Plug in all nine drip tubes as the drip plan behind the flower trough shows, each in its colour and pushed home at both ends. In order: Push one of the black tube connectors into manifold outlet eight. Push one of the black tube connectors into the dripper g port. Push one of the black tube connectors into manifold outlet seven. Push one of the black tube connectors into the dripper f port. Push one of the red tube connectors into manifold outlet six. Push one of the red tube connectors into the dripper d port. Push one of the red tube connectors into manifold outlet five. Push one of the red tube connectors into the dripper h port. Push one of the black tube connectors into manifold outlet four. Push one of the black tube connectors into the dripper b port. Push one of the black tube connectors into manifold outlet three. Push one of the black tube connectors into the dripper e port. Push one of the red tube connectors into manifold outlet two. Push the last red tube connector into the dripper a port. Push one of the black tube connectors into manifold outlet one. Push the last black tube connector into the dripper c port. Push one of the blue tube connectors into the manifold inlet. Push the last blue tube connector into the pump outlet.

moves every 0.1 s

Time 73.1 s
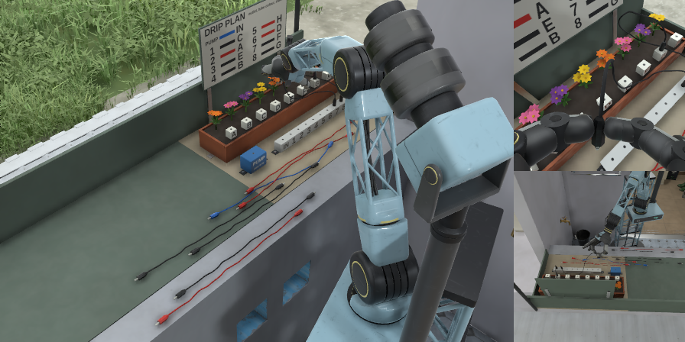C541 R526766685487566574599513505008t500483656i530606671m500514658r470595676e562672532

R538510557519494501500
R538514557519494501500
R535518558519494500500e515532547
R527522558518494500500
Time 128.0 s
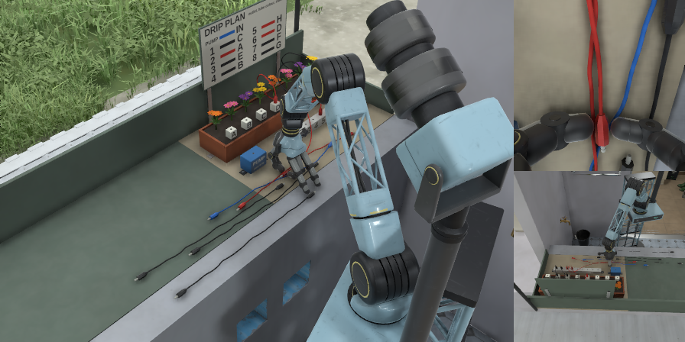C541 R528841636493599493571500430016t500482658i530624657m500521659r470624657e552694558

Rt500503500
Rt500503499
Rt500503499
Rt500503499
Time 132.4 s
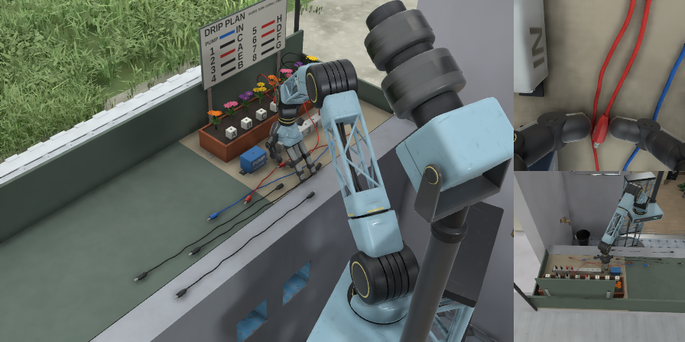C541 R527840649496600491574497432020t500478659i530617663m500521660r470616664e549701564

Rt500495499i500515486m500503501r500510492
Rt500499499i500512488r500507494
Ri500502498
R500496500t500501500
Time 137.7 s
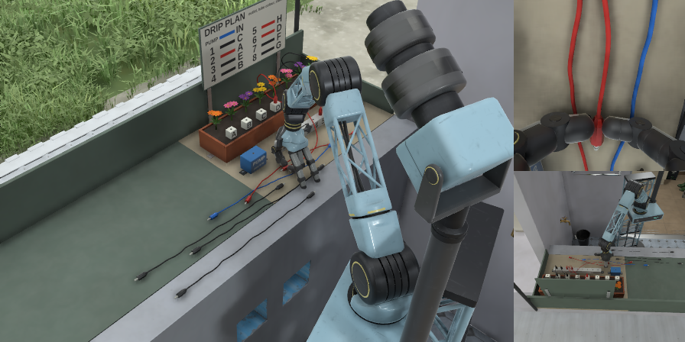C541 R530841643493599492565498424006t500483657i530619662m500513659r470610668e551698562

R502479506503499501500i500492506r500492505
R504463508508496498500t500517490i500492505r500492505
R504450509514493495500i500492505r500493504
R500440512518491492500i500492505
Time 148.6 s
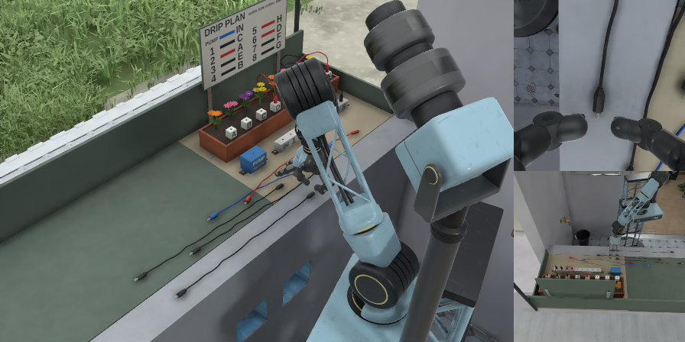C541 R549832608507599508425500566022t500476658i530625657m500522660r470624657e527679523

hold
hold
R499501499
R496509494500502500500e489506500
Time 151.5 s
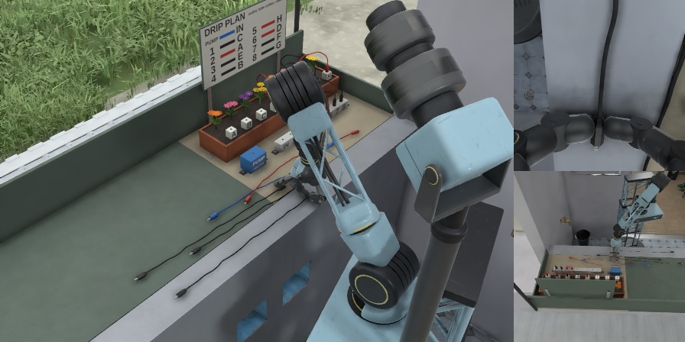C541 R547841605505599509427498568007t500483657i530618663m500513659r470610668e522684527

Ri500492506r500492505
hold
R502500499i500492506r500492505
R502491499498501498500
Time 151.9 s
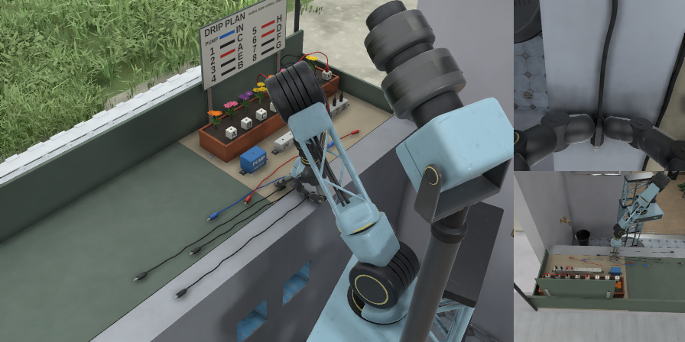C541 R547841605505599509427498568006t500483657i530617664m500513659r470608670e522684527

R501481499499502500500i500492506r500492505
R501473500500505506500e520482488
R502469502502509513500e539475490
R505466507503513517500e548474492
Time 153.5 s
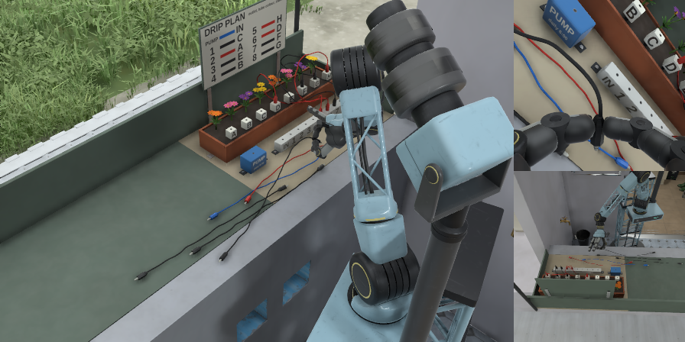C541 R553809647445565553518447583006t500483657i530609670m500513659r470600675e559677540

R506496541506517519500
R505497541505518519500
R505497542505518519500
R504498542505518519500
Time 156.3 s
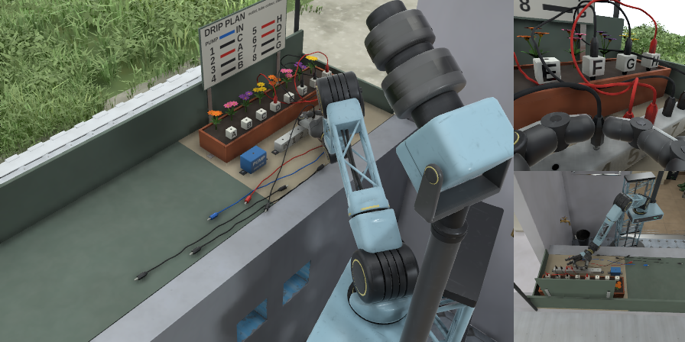C541 R559825708479510597598499521006t500483657i530609670m500513659r470600675e558721580

R500504499
hold
hold
hold
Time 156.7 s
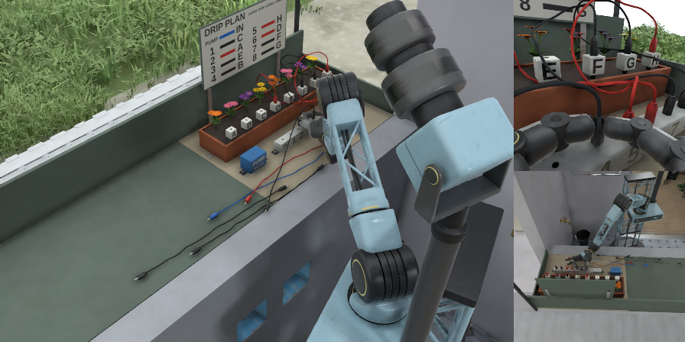C541 R559825708479510597598499521006t500483657i530609670m500513659r470600675e558721580

R499505500
R499508500
R500510500i500499500m500475483
R500510499
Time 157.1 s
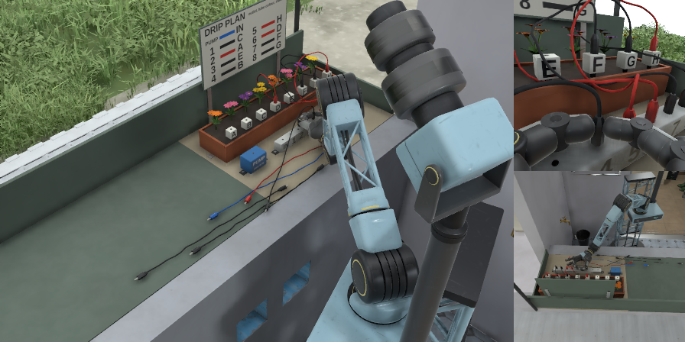C541 R559826708479509597598499521006t500483657i530608670m500513659r470600675e558722581

R500511499
R499512500i500496502
R499509500i500493504
hold
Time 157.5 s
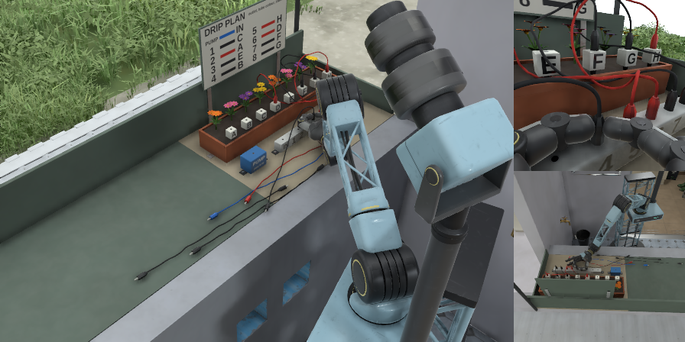C541 R559828708479509597598499521006t500483657i530604672m500513659r470600675e558723581

Rt500515491i500494503
hold
hold
R500503500i500497501
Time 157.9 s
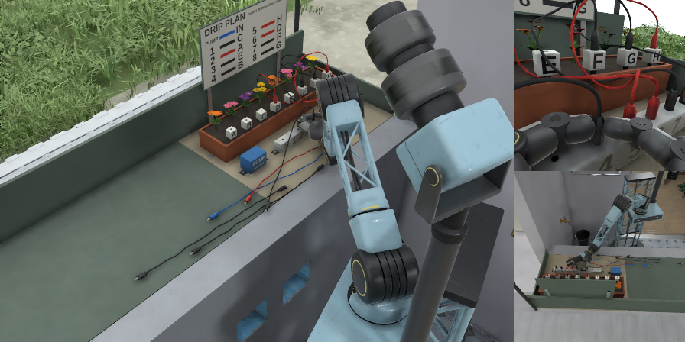C541 R559828708479510597598499521006t500483657i530598675m500513659r470600675e558723581

R500498500
R500498500i500497501
hold
hold
R500500500
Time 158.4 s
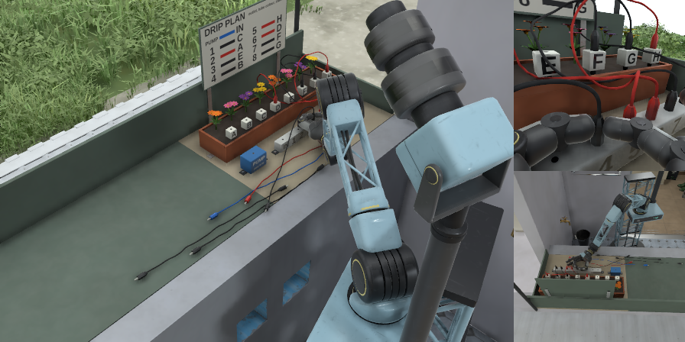C541 R559827708479510597598498521006t500483657i530595676m500513659r470600675e558722581

R500502500t500511494m500480488
Rt500504498m500493497
R500501500t500499500m500499500
R500500500m500501500
Rt500499500
R499499500m500500499
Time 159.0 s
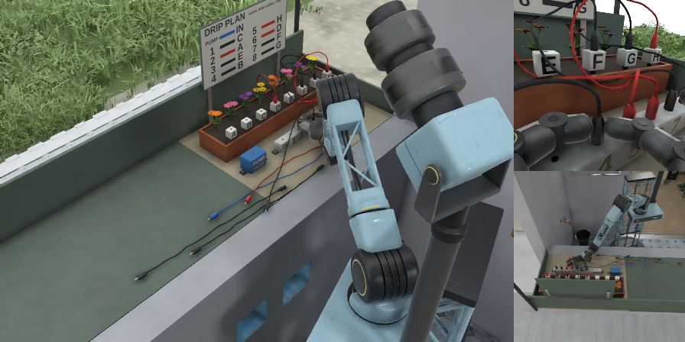C541 R559827708479510597598499521011t500481657i530595676m500515660r470600675e558722581

R500498498t500497499m500502499
R502495489t500494501i500510495m500507500r500508495
R505491478t500493500i500517491m500508500r500514491
R508481467496501500500t500496501i500517490m500505501r500519487e500467480
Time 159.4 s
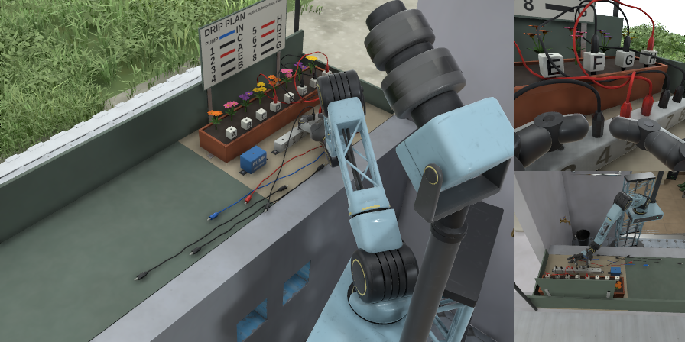C541 R560825702479510597598499521022t500476657i530606671m500521660r470608669e558719579

R508472462491501501500t500499501i500516489e500452468
R505467462488501502500i500514489r500512491e497446460
R503469465485502502500i500511492r500507494
R500471468484503501500i500507495r500505496
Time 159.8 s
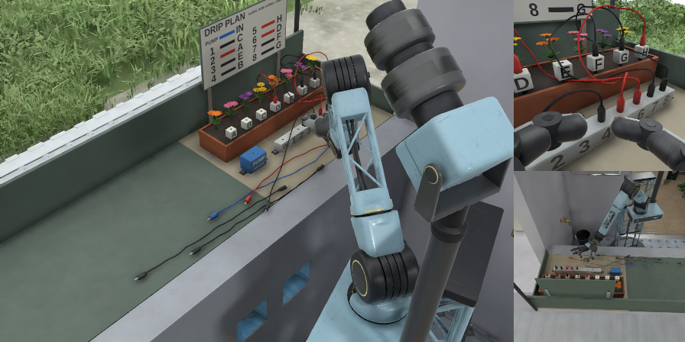C541 R561813686481527594598505518023t500476658i530623659m500522660r470622659e558698564

R494476462482503501500i500503497
R486483454480503502500i500501499r500502498
R478489447478504503500
R472493443476505503500
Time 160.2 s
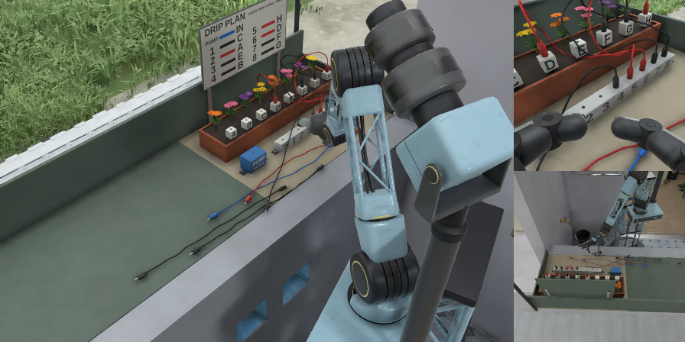C541 R555807666484551584599513510023t500476658i530622660m500522660r470624657e560679543

R469496440475505503500i500504496
R466499440475506502500
R467502440474506502500
R464504440474506502500i500504496
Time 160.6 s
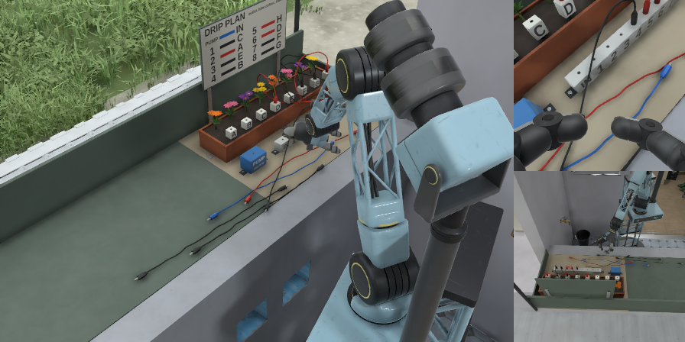C541 R541807641488576564598519496023t500476658i530622660m500522660r470625657e561668524

R466506441475507502500
R464507441475507501500e499493482
R464509442475507500500e499496490
R466510443475507500500e496499496
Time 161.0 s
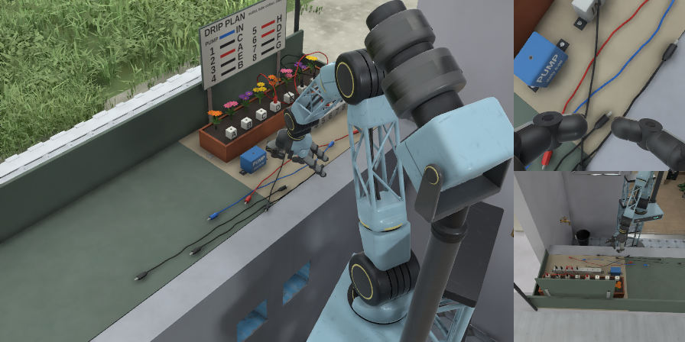C541 R527811616492593536596516479023t500476658i530622660m500522660r470625657e560665515

R465514443475507500500e492503503
R465518444475507499500e488506511
R470526452476507498500e484512522
R479536466478506499500
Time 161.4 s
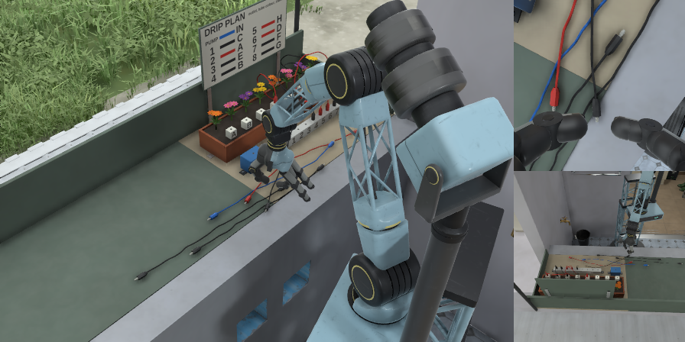C541 R513820594496600505594506465023t500476658i530622660m500522660r470625657e555667518

R488539481482505499500
R495533493488503500500
R498522499494501500500
R500511500
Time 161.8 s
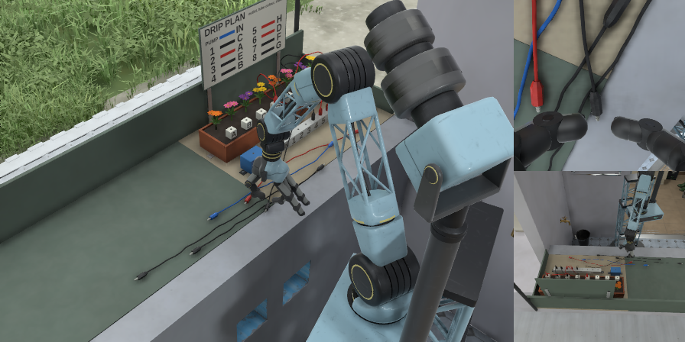C541 R511832591496600491592500461023t500476658i530622660m500522660r470625657e550674531

hold
hold
hold
R500504502500496500500
R501508504500492500500
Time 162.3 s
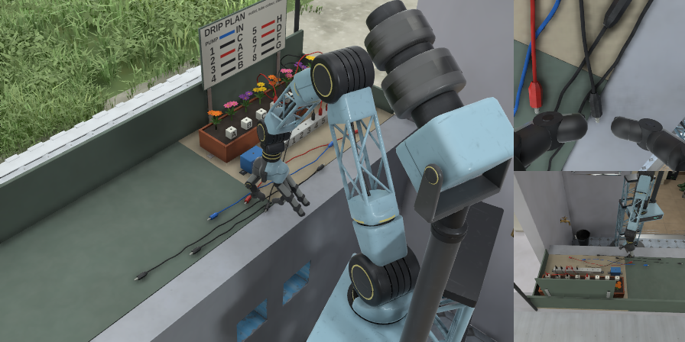C541 R511833591496599491593500463023t500476658i530622660m500522660r470625657e549675532

R501510506499490500500
R500510505499490500500
R500511502500493500500
R500512501
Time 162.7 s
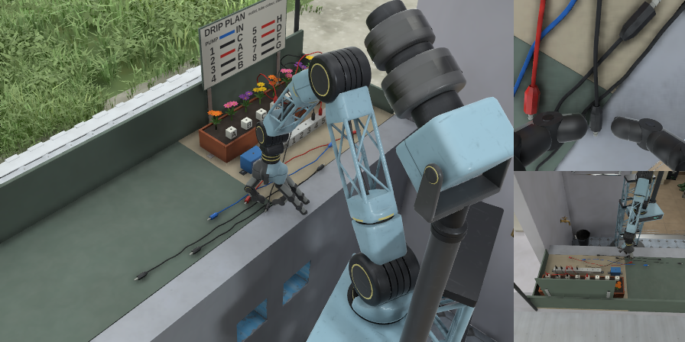C541 R511837593498599489597500476023t500476658i530622660m500522660r470625657e549678537

R500511500
R500508500
R500506499
R500504499
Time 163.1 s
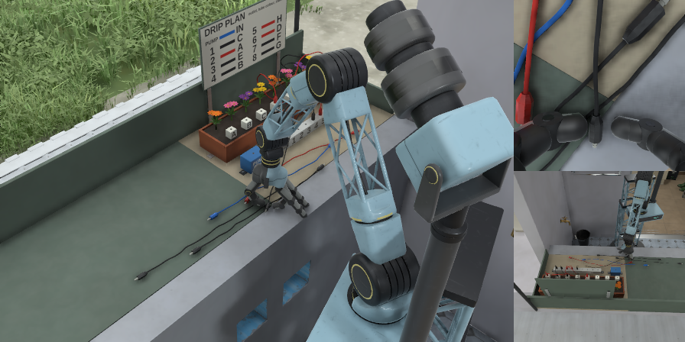C541 R511841593497599490597500476023t500476658i530622660m500522660r470625657e548680539

Ri500502498
R501503499i500503498
Rt500502501m500496500
Rt500499501m500495500
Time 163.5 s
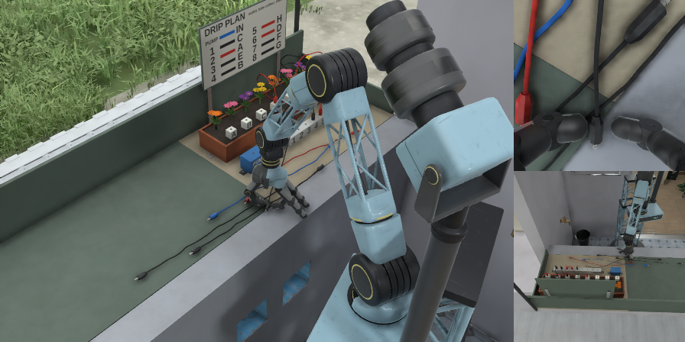C541 R511841593497599490597500476022t500476657i530623658m500521660r470625657e547680539

Rm500495500
Rm500495500
Rt500499501m500495500
Rm500495500
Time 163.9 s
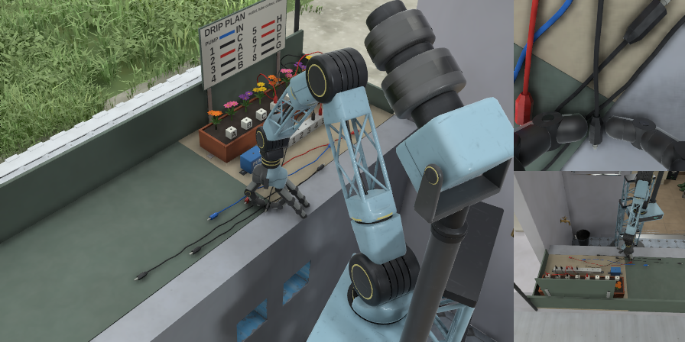C541 R511841593497599490597500476016t500476657i530624657m500515660r470625657e548680539

Rm500495500
Rm500495500
Rm500495500
Rt500501501m500499499
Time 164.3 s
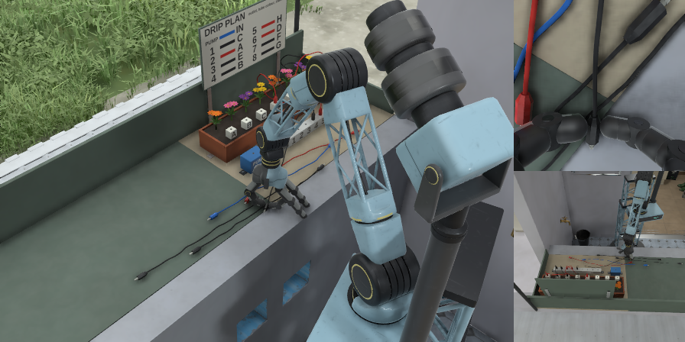C541 R511841593497599490597500476011t500476657i530624657m500510661r470625657e548680539

Rt500508498i500497503m500490494r500496503
Rt500514495i500493506m500480487r500493506
Rt500518491m500474481r500493506
Rt500518492i500493506r500492506
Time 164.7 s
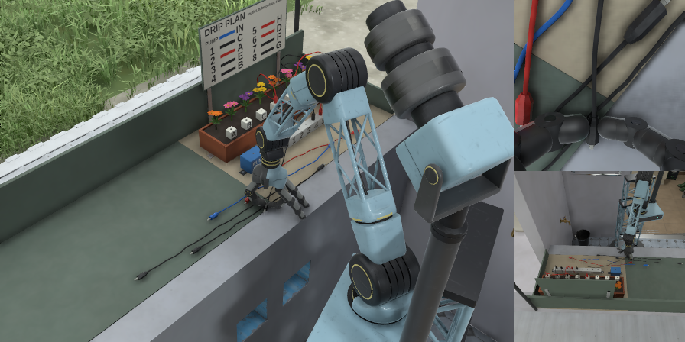C541 R511841593497599490597500476007t500478657i530622659m500508659r470619661e547680539

R500502500t500516493i500492506m500477485r500492506
Rt500516492m500476484r500492506
Rt500517492i500492506m500475483r500492505
Rt500518491i500492506m500474482r500492505
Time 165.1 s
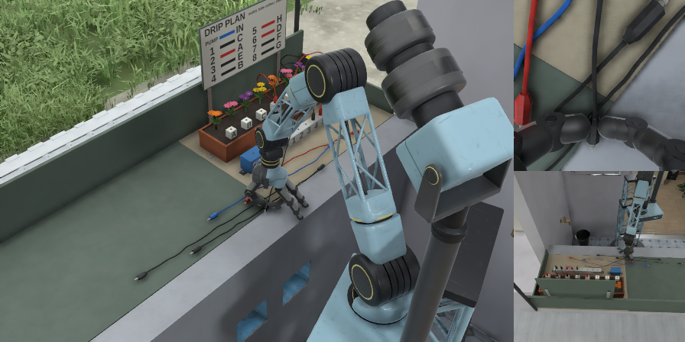C541 R512841593498599490597499476006t500479657i530619661m500509660r470612667e547680539

Rm500473481r500492505
Ri500492506r500492505
hold
Rt500518490i500492506r500492505
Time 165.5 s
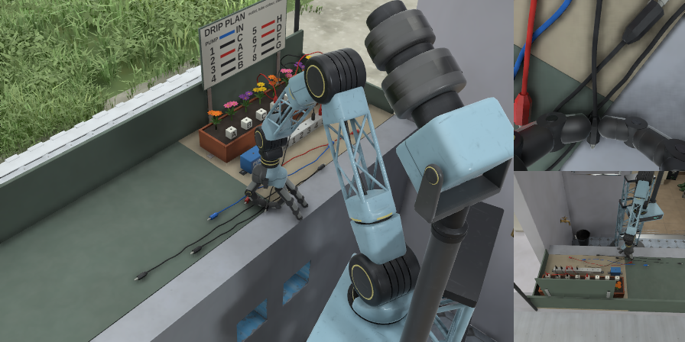C541 R512841593499599490597498476006t500480657i530618663m500509660r470609669e546680539

hold
hold
R500497501i500492506r500492505
R500488502
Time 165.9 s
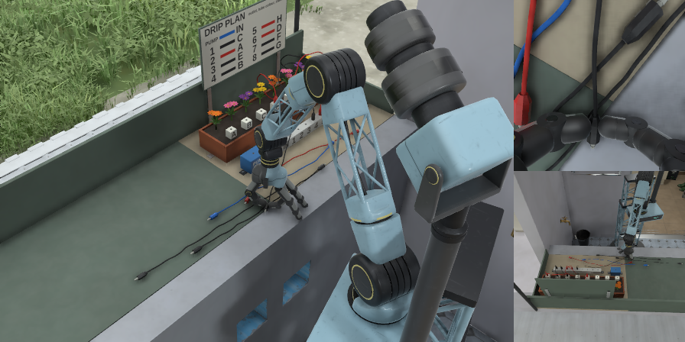C541 R512840593500599489597498476006t500480657i530615665m500509660r470606671e546680538

R501475505i500492505m500472480r500492504e516489490
R503467506i500492505
R503476505
Ri500492504r500496502
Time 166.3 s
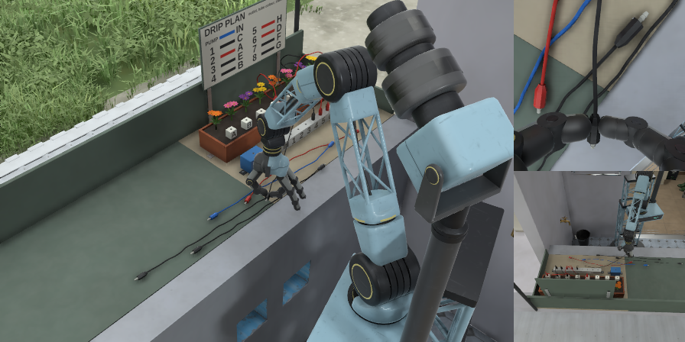C541 R513829595498599490597500476006t500480657i530605671m500509660r470598675e552675533

hold
hold
Ri500495502
R500497500
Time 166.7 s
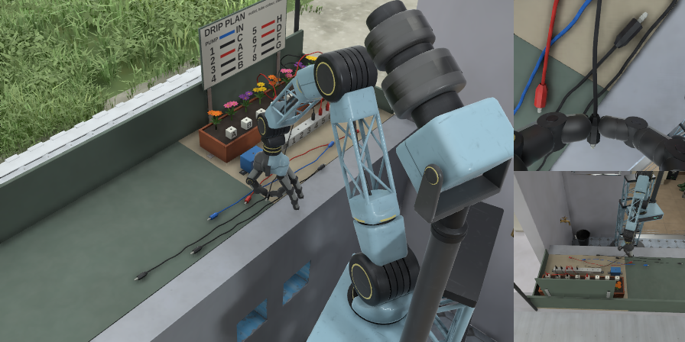C541 R512830595498599490597500476006t500480657i530599674m500509660r470595676e552675534

R501488503
R503476507503500502500
R503463512509498504500
R501454516514497507500
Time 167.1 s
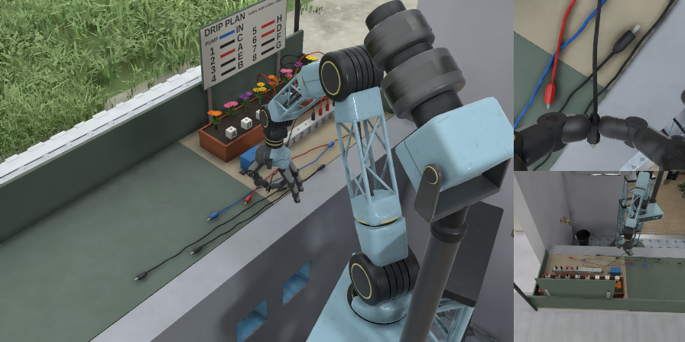C541 R513821598495600495597504477006t500480657i530596676m500509660r470595676e555671527

R494448524519496508500
R488447531522495509500
R483449536522493509500
R480452538522493509500
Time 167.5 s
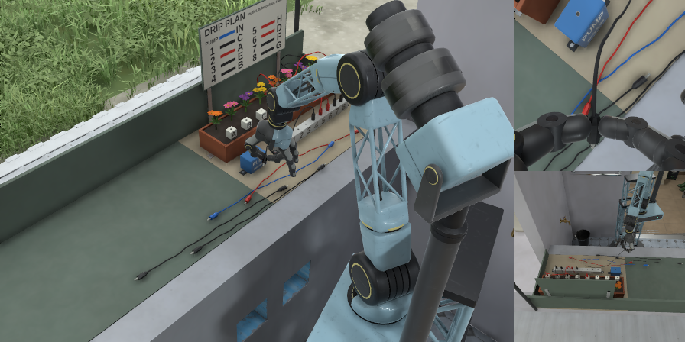C541 R509799611482596523597521488006t500480657i530596676m500509660r470595676e562663512

R478454539523493508500
R476455540524492507500
R476457542524492505500
R478459545524493504500
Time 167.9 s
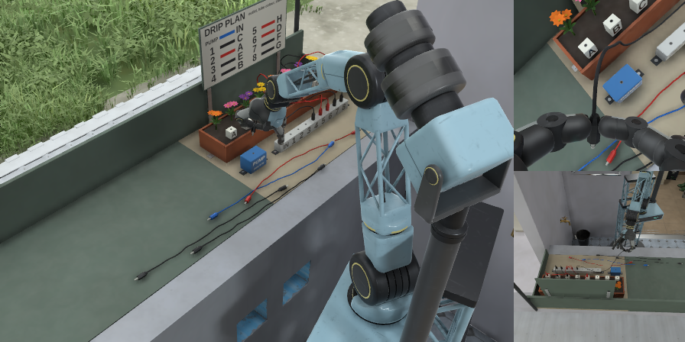C541 R499779629470581550595530508006t500480657i530596676m500509660r470595676e565662507

R481463549524493503500
R487469553525494502500
R499487558526495500500
R507506559526497499500e491515540
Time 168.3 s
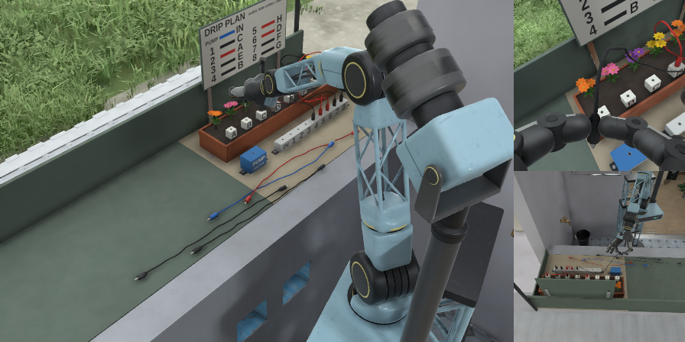C541 R494767651463560571593525527006t500480657i530596676m500509660r470595676e564664514

R507521555524499499500
R501529549523500499500
R497535541522501498500
R495538533521503498500
